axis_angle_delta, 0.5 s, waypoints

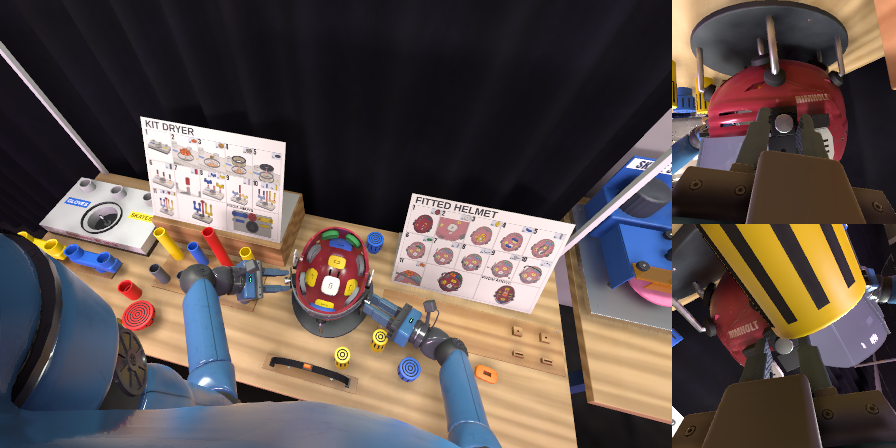R 426 4 129, 36 93 -6, -85 35 38, 30. L 424 248 147, 44 -68 -58, 90 35 26, 30. Base. Head 14 56. Camera 99 18 971, 54 14 -83, 25 -97 0

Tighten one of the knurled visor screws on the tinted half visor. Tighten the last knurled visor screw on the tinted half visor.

right position: -0.1 0.2 -0.3; rotation: -0.36 -0.93 0.06 57.3
left position: 0.1 0.3 -0.2; rotation: -0.82 0.57 0.04 31.1
base: 0.0 0.0 -0.1
head: -0.1 0.0
